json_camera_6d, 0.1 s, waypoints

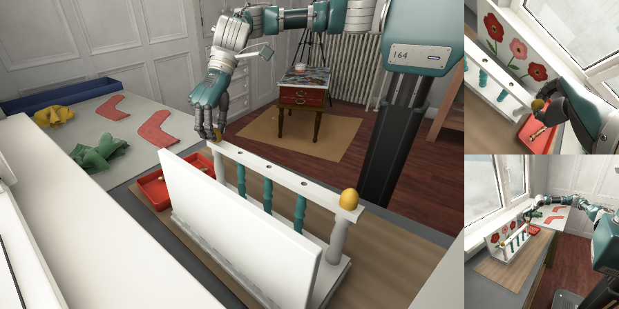R -40 -54 587, 5 83 55, -58 48 -66, 20, tips 16 31 124, 24 66 125, 6 65 124, -10 41 56, -22 41 52. Base. Camera 484, -5 -83 -55
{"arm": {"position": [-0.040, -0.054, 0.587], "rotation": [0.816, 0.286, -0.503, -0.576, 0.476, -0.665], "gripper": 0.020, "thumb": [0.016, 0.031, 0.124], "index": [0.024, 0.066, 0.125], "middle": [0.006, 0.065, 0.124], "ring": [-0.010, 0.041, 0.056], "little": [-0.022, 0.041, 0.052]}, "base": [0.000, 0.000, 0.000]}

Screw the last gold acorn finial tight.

{"arm": {"position": [-0.040, -0.053, 0.587], "rotation": [0.299, 0.514, -0.804, -0.953, 0.205, -0.223], "gripper": 0.005, "thumb": [0.016, 0.046, 0.118], "index": [0.022, 0.056, 0.123], "middle": [0.006, 0.057, 0.121], "ring": [-0.010, 0.043, 0.055], "little": [-0.021, 0.041, 0.052]}, "base": [0.000, -0.001, 0.000]}
